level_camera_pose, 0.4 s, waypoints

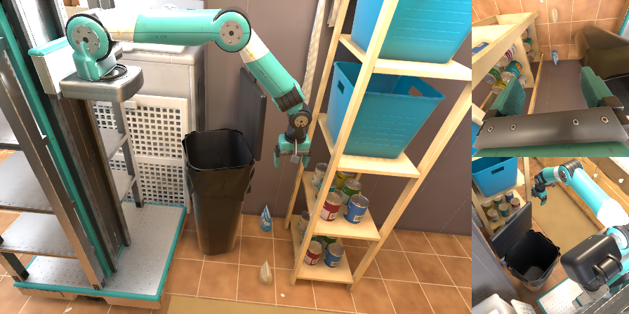R 224 550 734, 6 100 6, -100 6 -3, 88. Camera 1340, 3 59 80, 100 -6 0
R556638434506600506400506497088

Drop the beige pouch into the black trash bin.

R556664434
